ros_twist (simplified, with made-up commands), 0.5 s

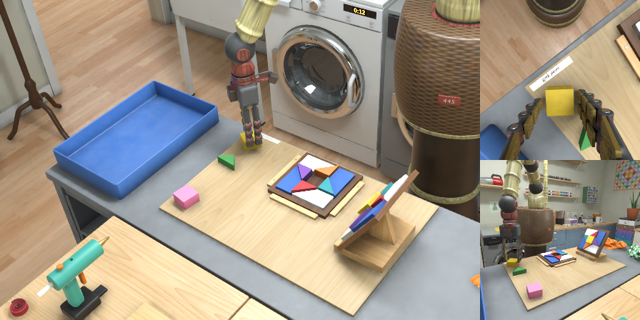R 407 -517 54, 0 0 -100, 79 61 0, 63. Camera 1734 113 1194, -68 -35 -64, -37 92 -10

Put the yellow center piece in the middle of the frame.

twist: {linear: {x: 0.000, y: 0.000, z: 0.000}, angular: {x: 0.00, y: 0.00, z: 0.00}}
gripper: {position: 0.043}
